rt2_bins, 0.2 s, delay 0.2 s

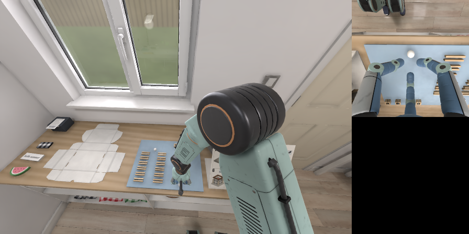R 294 203 75, 1 0 -100, 49 87 0, 32, tips 0 -24 147, 21 12 146, -21 12 146. Base. Camera 54 215 790, 73 5 -69, 6 -100 0

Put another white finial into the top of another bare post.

0 128 128 128 128 128 128 196 128 128 128 128 128 128 128 128 128 128 128 128
